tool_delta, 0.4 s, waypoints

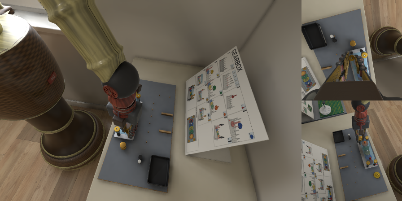R -53 509 215, -1 100 0, -94 -1 34, 20. Base. Camera 606, 5 82 57, 100 -6 0

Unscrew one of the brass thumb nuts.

R500501500499500390514 B500500500
